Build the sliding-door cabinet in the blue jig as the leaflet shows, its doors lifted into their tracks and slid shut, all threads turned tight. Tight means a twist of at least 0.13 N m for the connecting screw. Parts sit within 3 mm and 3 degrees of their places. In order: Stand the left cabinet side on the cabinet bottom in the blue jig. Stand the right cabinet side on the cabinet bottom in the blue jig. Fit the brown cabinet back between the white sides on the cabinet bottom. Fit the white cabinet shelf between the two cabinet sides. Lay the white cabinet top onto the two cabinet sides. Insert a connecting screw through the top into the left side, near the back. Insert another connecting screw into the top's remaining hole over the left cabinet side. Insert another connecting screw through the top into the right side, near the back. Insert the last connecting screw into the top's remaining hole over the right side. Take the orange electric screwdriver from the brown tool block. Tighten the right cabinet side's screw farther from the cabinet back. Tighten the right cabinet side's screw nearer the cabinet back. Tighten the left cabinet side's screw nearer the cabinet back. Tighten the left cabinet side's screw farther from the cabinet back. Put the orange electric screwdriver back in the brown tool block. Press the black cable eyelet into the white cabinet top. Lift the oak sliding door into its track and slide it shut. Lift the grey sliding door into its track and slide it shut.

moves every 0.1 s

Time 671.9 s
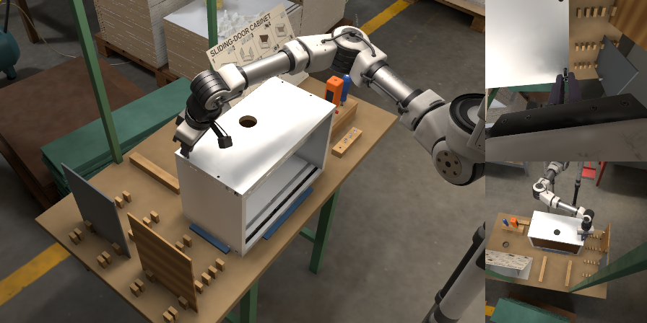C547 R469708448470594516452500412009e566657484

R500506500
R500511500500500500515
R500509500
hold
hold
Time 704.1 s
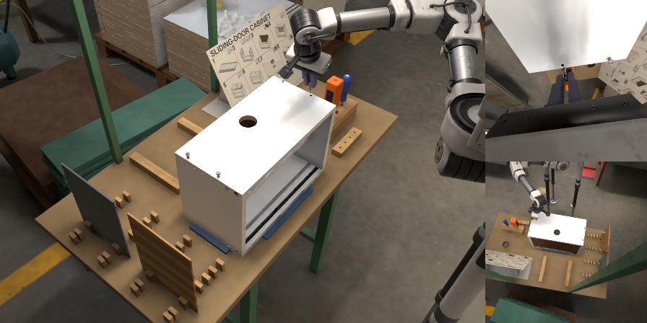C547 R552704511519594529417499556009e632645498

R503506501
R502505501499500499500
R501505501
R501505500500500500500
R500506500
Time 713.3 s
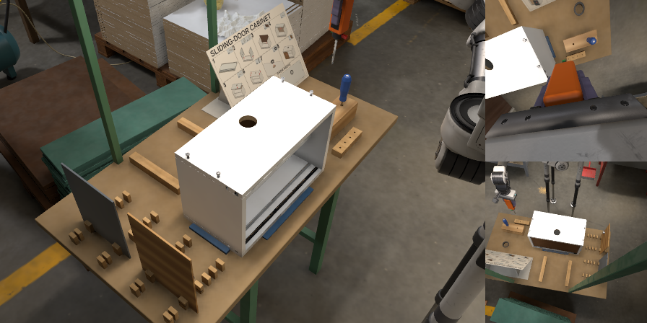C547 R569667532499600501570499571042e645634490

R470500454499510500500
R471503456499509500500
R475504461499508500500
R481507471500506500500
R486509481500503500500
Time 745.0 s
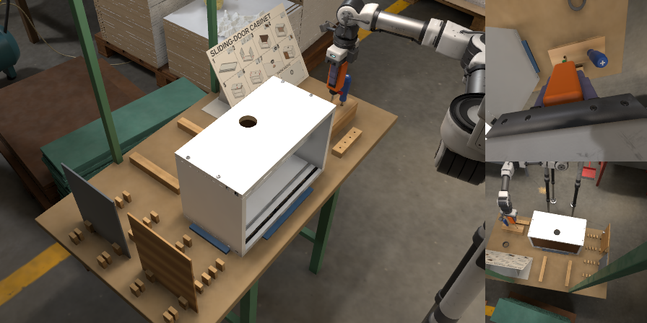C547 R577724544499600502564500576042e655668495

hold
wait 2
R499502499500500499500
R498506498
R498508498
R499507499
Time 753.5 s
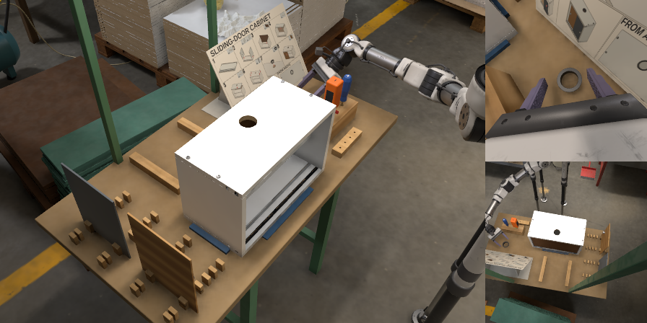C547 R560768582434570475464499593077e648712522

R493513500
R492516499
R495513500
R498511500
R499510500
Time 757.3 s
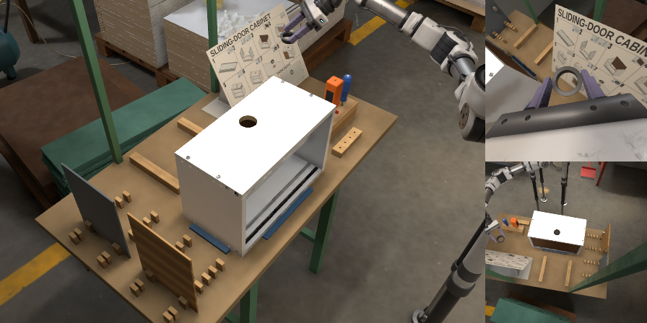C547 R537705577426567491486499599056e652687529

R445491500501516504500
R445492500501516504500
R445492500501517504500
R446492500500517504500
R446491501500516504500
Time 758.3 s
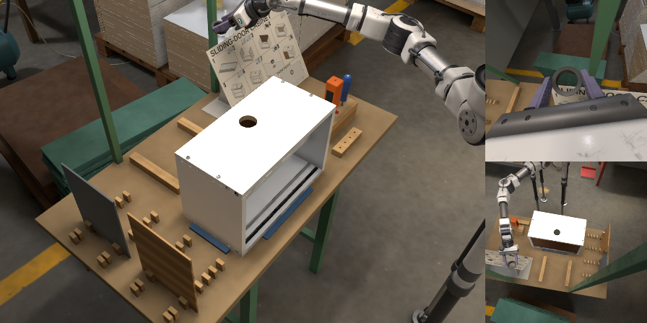C547 R483696578425557533540499592056e613674527

R470495500501509502500
R485498502500505501500
hold
R500501501500501500500
hold
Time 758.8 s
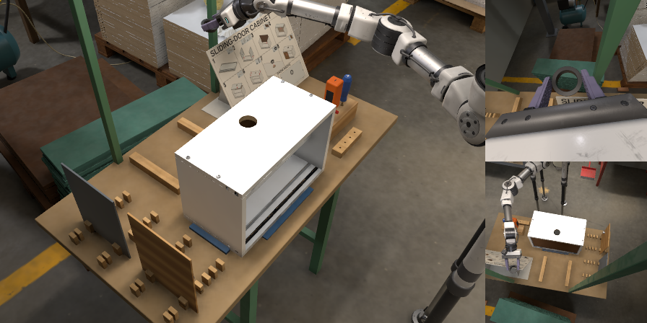C547 R477696578427556538546500589056e604672523

hold
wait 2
B500501500
B499502499
B498504498
B497506497
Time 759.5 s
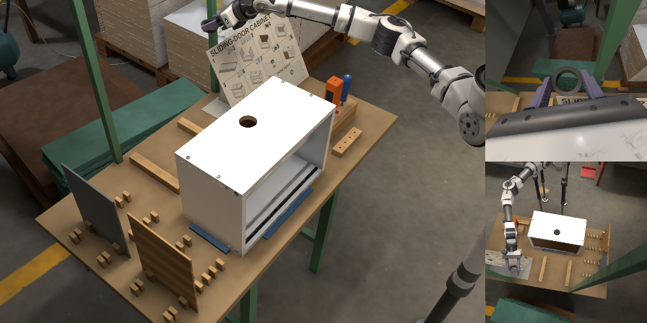C547 R477696578427556539546500589056e604672523

B496509496
R500500500 B495511495
B494513494
B494515493
B493518491
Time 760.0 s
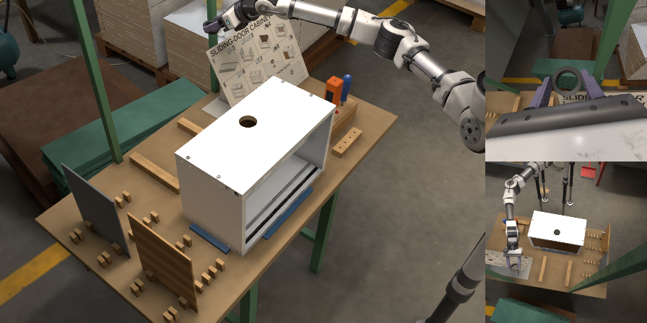C547 R479696576427556540548500588056e605672518

B492520490
B490522490
B489523489
B489525488
B489528487
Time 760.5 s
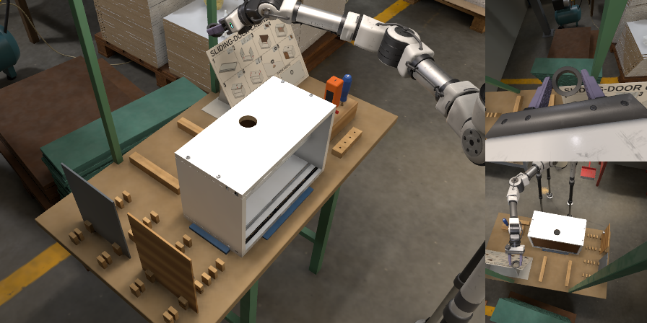C547 R482696572429556543551500586056e606672509

B488530486
B486531485
B485533484
B485535484
B485536483
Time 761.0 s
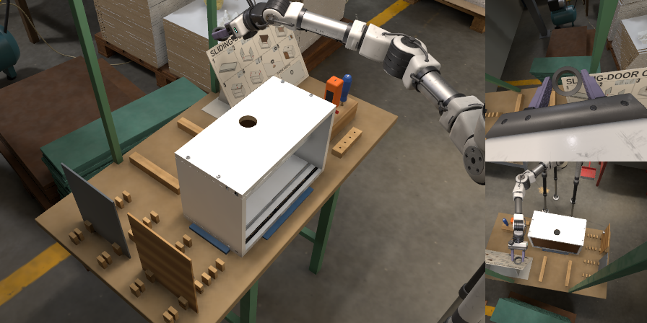C547 R487696565431556547556500583056e607672496

B484538482
B484539481
B483541481
B482542480
B482543480
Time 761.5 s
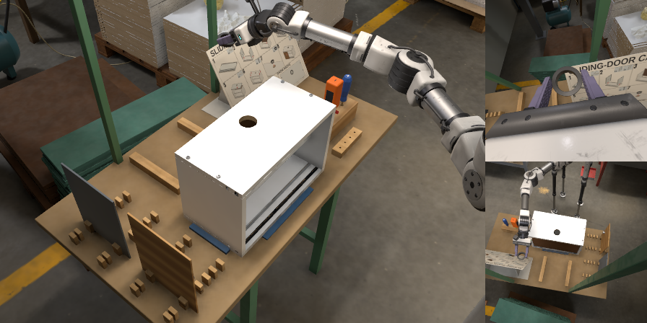C547 R491696557435556551561500579056e607672481

B481544479
B481545479
B481546478
B481547478
B480548477
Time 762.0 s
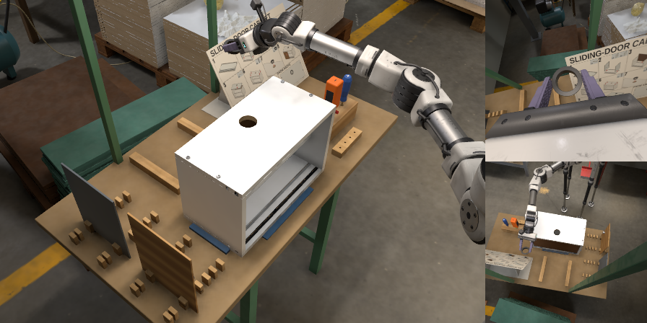C547 R496696548439556556567500574056e605672462

B479548477
B479549477
B479549477
B480550477
B480550477
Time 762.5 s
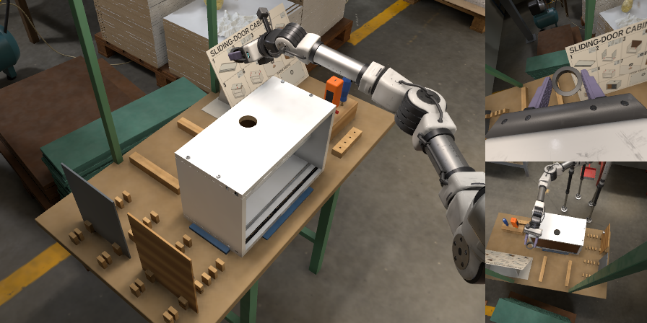C547 R501696537444556561573500568056e602672443

B479550476
B479549476
B479549476
B479549477
B479550477
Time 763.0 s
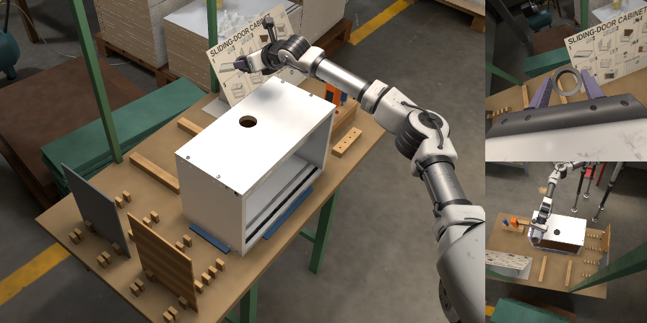C547 R504696526449556565579500562056e598672424

B480549477
B480548477
B480547478
B480547478
B481546478
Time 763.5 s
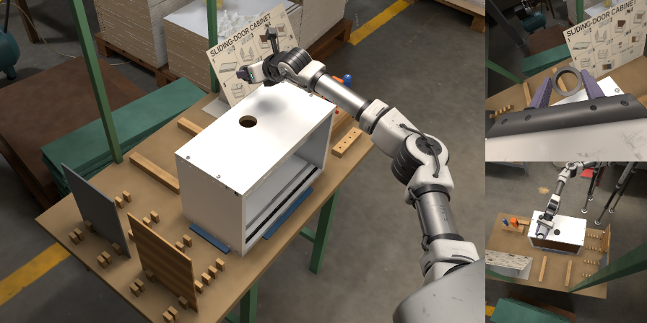C547 R507696515454556569583500555056e592672405

B481545479
B482544480
B482543480
B483542480
B483540481
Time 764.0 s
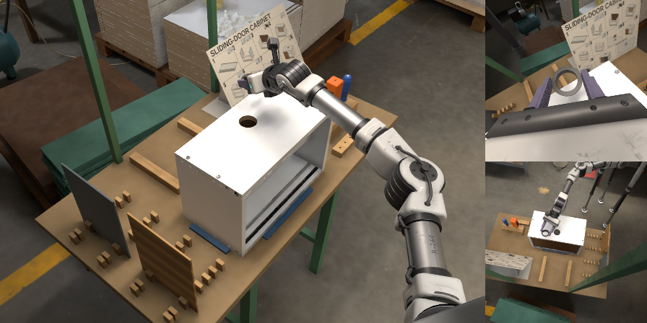C547 R508696505460556572587500549056e585672389

B483539481
B484537482
B485536483
B486534484
B486533485
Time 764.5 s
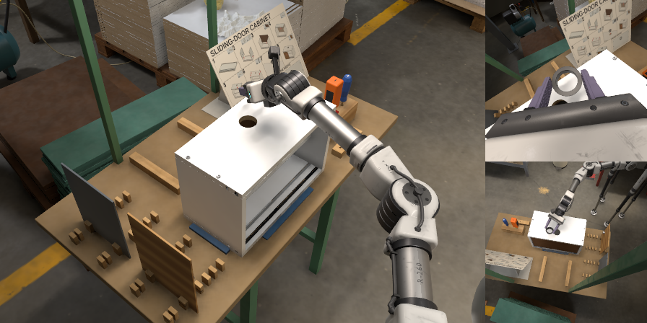C547 R509696496464556575590500543056e578672376

B487531485
B487529486
B488527487
B489525489
B490523489
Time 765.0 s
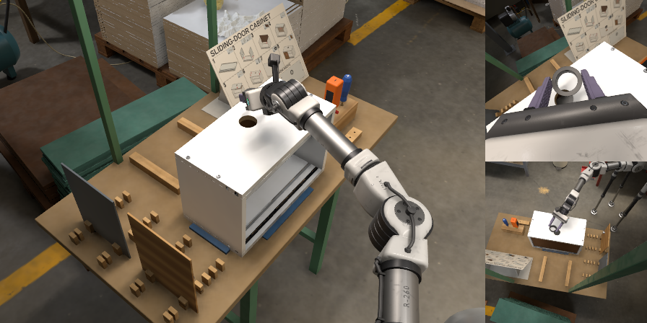C547 R509696489468556576592500539056e572672366

B491521490
B492519491
B493517492
B494515493
B494512494
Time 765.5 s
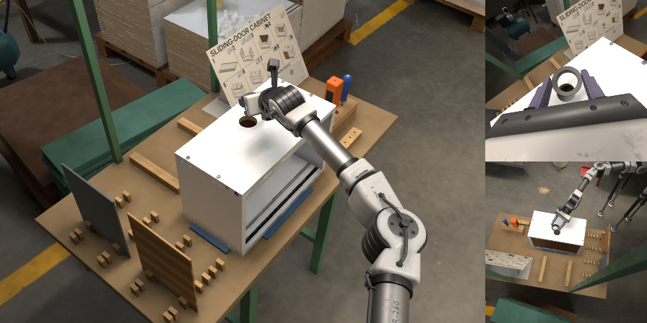C547 R509696485470556577593500536056e568672360

B495510495
B496508496
B498506497
B499503498
hold
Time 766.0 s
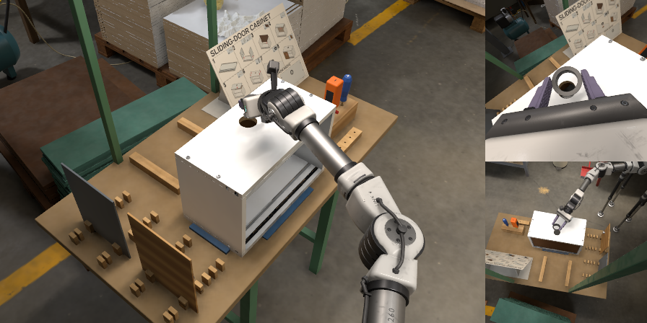C547 R509696483471556578594500535056e567672357

hold
hold
hold
hold
Re499508501
hold
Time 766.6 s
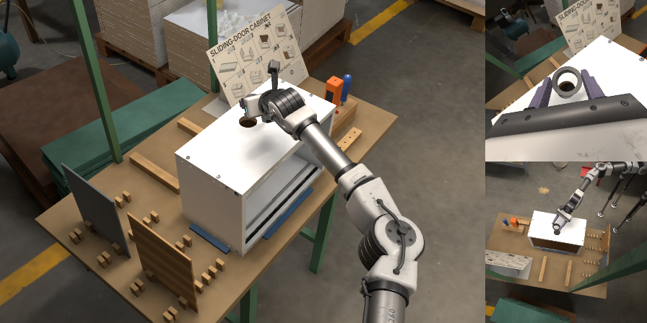C547 R509696483471556578594500535056e567673357

R499502500
hold
hold
R501500500
Re492527501
hold
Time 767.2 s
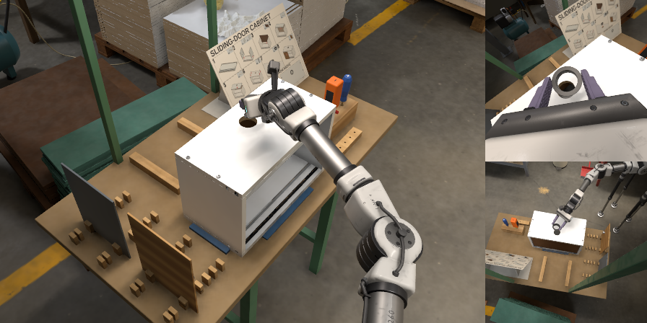C547 R509695483471556578594499535056e566677357

R501503500
hold
R499504498
R497514495
R495523492
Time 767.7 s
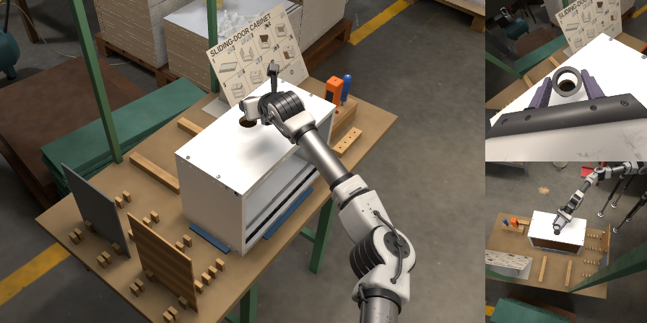C547 R509698482472556578594499535056e566682357

R496525491
R497519493500499500500
R498510496
R499503499
hold
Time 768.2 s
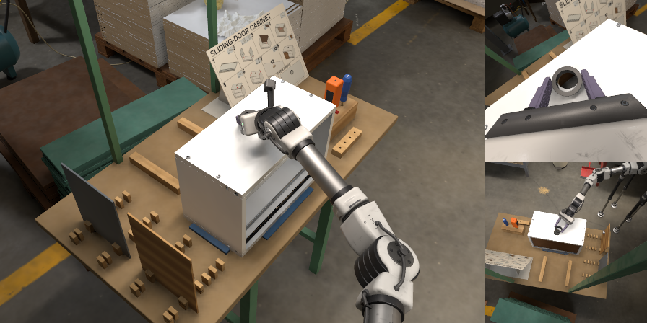C547 R507706479471556578594500535056e568687356

hold
hold
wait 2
R498503509500500501500
R495506516500499501500
R495507514
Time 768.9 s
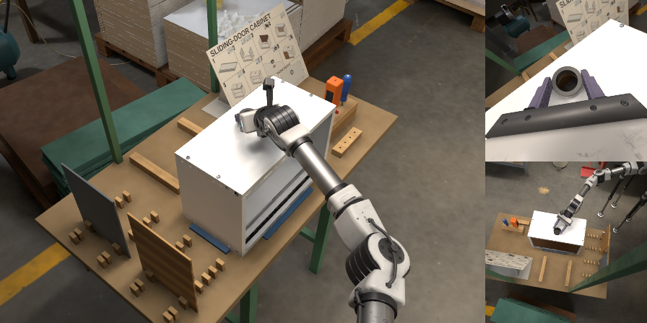C547 R506707484470556577593501536056e564687357

R498506506
R501505501
R500505499
R500503499
R501503498
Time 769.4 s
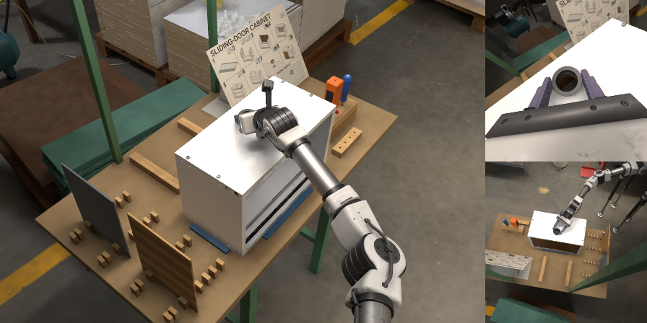C547 R506709484470555578593500536056e563687357

R502503497
R502502497
R501502498499500500500
R501503499497500499500
R501505500493501497500
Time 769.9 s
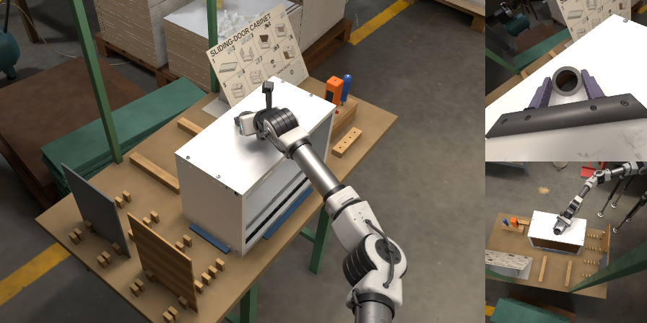C547 R506710483469557576593501537056e563688357

R501505501490501496500
R501504501490500496500
R500503501491500496500
R500503501494500498500
hold
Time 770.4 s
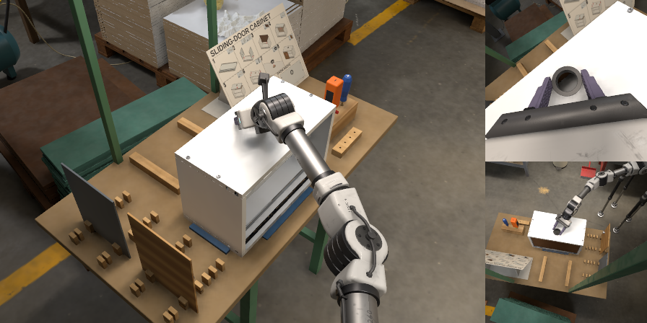C547 R506711484473569568593501536056e554681360

R500503500499500500500
hold
R500502500
R500501501498500500500
R500500501498500500510
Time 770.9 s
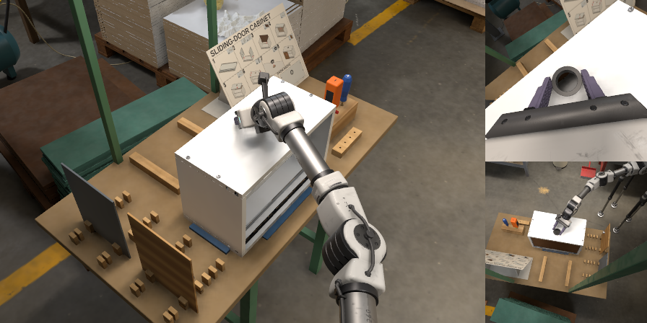C547 R506711484474570567593501536056e553680360

R499500501498500500508
hold
hold
R500499500
R499494501
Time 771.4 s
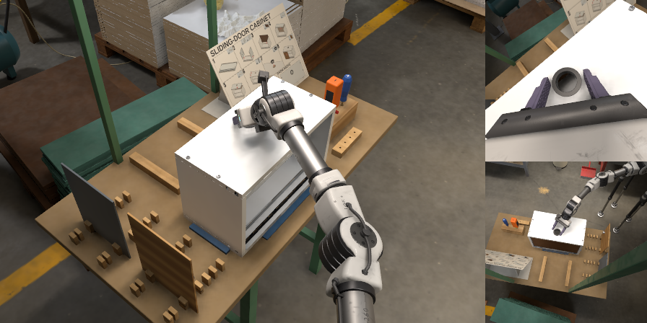C547 R506711484474571566593501536064e551679361

R499489502500500500474
R499490501
hold
hold
hold
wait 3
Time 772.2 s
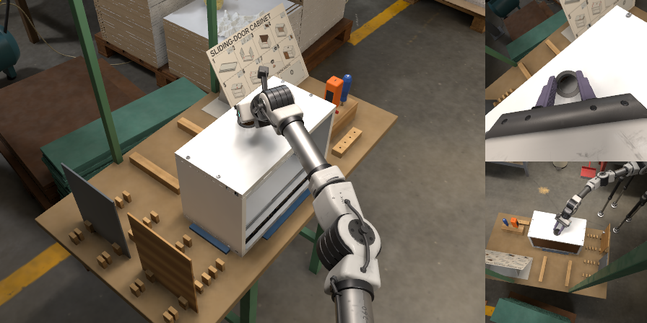C547 R506708485474571566593501536038e550677361

R500509500501500499500
R499517500
R499521500
R500521500
R501524500498501499500
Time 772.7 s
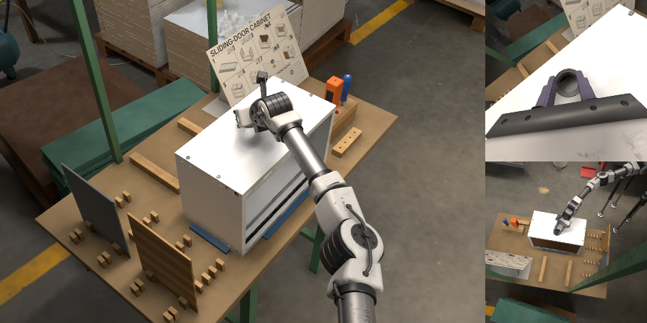C547 R505710484473568568593500536038e552680360

R501526501
hold
hold
R502513501
R502500501
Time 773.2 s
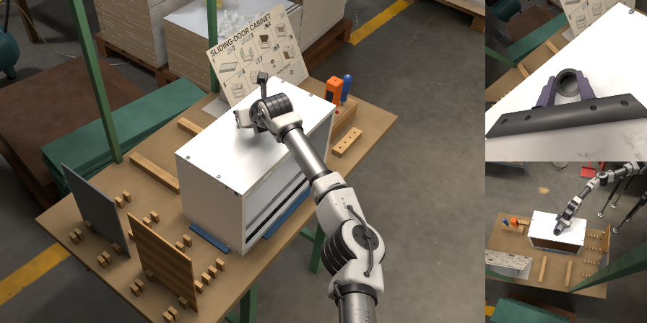C547 R505710484473569568593501536038e552681360

R504487498
R508473494499500499500
R513468481502496500500
R515475470505490500500
R512489464506486500500
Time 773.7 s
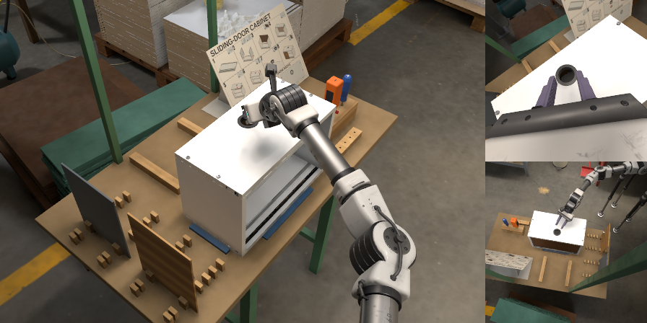C547 R510699475469567567590498543038e565678358

R506496462508483501500
R502501461509481501500
R502501460509481501500
R501501460509481501500
R501501459509481501500e528530475
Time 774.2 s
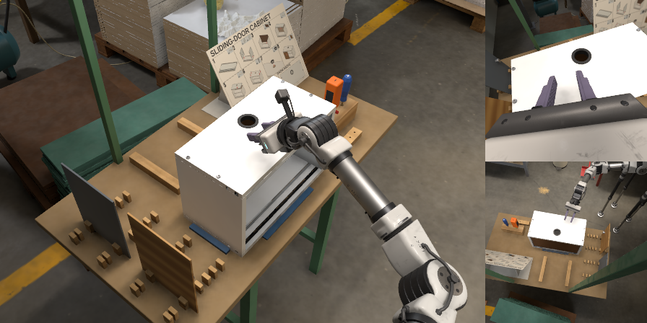C547 R511699455448556564572490568038e587690346

R502501459510481501500
R502501460510481501500
R502501460509481501500
R502501459509481501500
R502501458509481501500
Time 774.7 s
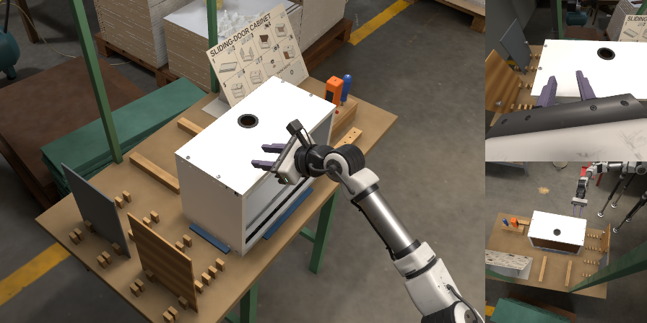C547 R512699434428546553548477585038e597704333

R502502458509480501500
R501502459509480501500
R501504460510481501500
R499506461510481501500
R496508463509481501500
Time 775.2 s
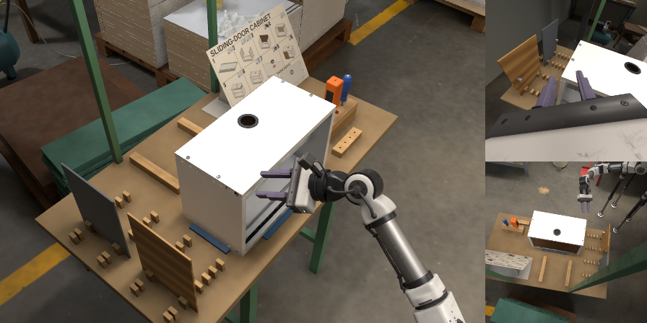C547 R512701414414538534519462591038e600716322

R493511465509481500500
R492514466509481500500
R490518469509481501500
R488520471509481501500
R486521472509481501500
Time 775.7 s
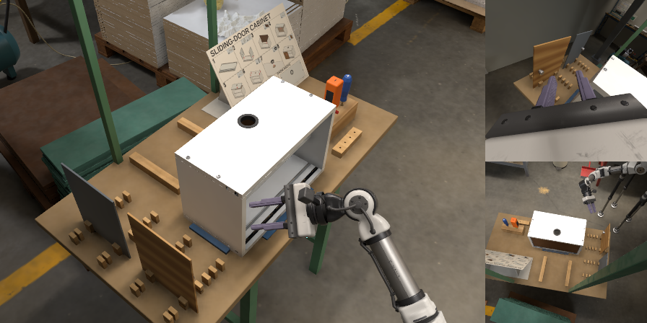C547 R507709398407534510490448585038e597725317

R486521472509481501500
R486522472509482501500
R486522472509482500500
R486522472509482500500
R487522473509481500500
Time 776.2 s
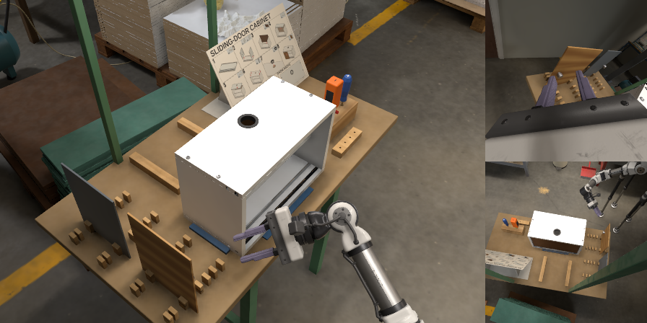C547 R499720384407534485465435567038e591731316

R487523473509481501500
R486524475509482501497
R481530482508483500497
R475535492507485500497
R470537507505491500500
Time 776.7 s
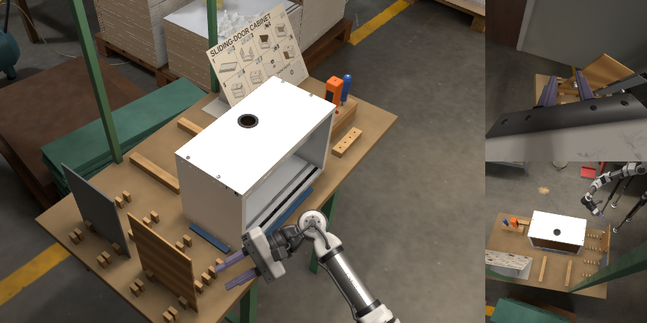C547 R489735375415537463449426545035e584735320

R468536518502496500500
R473529521
R480521517
R490511511
hold
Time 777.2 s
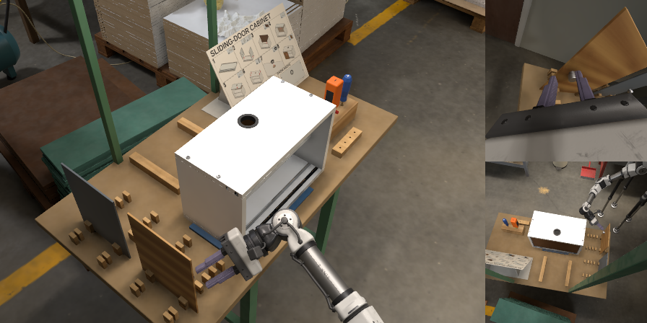C547 R479747383415537462448426543035e575734328

hold
hold
hold
R492502505501501499500
R485503509502501499500
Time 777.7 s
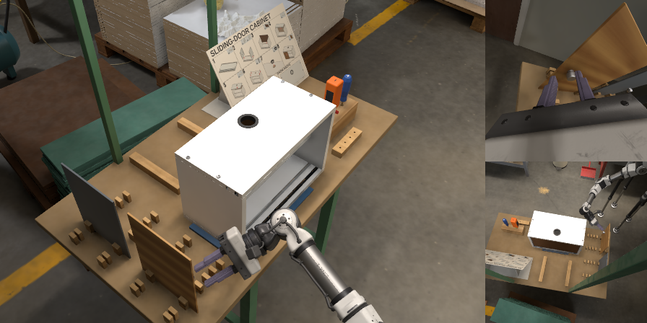C547 R477747385415538463448426543035e574733329

R483505507
R486505503
R488505498
R489505496
hold
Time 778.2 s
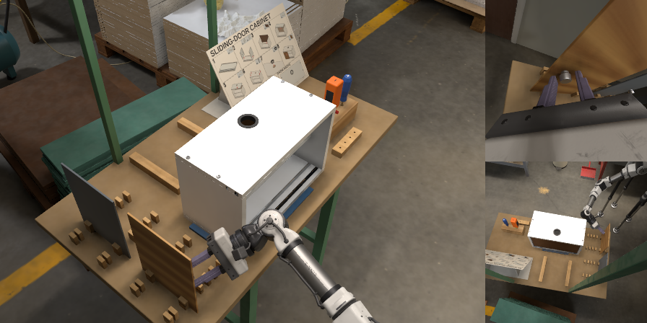C547 R471750385415539463448426542035e570733331

R497501499
hold
R500500500500500500465
hold
hold
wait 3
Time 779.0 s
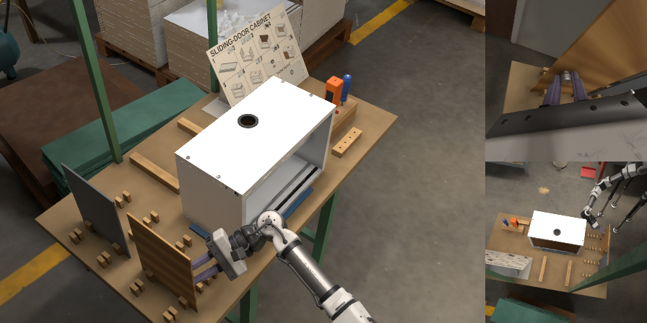C547 R470750385415539463448426542021e570733331

hold
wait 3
R500486500
R500473499
R505466496501502500500
R512470490501504500500
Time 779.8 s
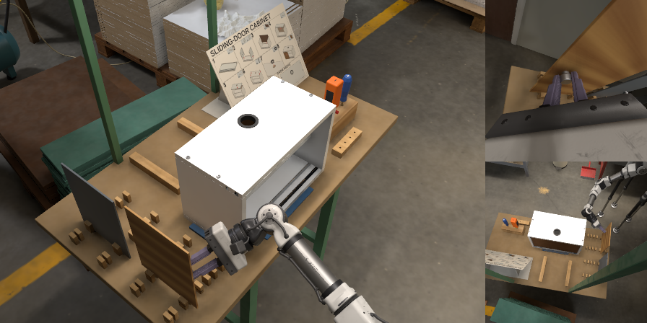C547 R471741384415540464447426542021e572731332

R525482480502509500500
R535494471502513499500
R542499468502515498500
R543500469502515498500
R542501474502516497500
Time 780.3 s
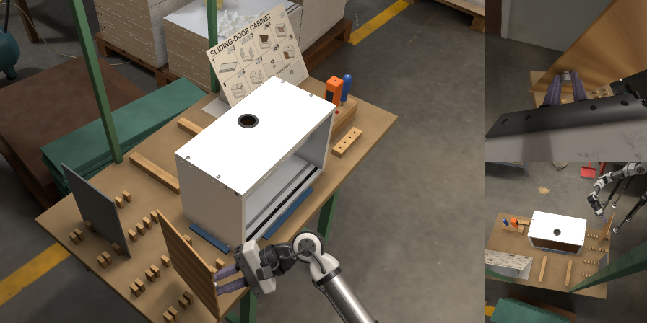C547 R488737371411544486456426551021e586741307

R541502481502518497500
R538502491502518496500
R536502499502518496500
R534502504502518495500
R533502506502519495500
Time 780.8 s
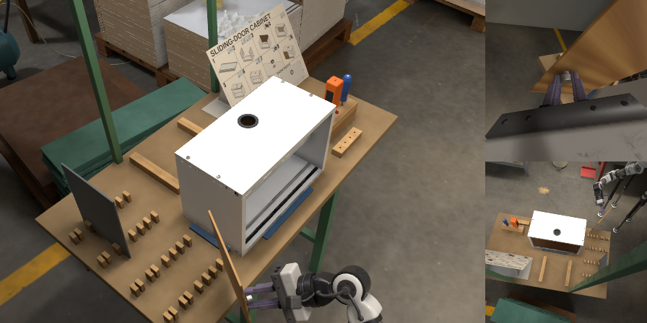C547 R507738367415550516469427561021e590747282

R532502510502519495500
R530502514502519496500
R527502521501518496500e498502489
R524503529501519496500e496503499
R521504537500519496500e496502510
